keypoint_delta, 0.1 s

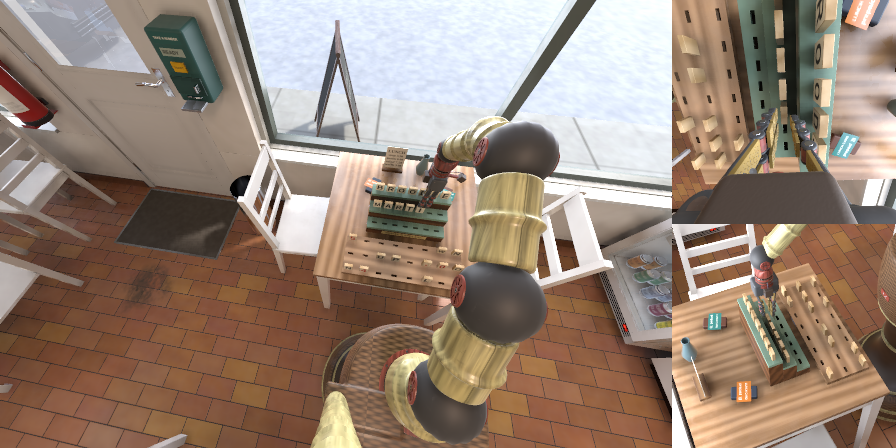R 365 838 597, 0 100 -1, 17 1 98, 19. Base. Camera 1757, 0 86 50, 100 0 0

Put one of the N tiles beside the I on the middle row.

R514467486499499492502500506 B500500500
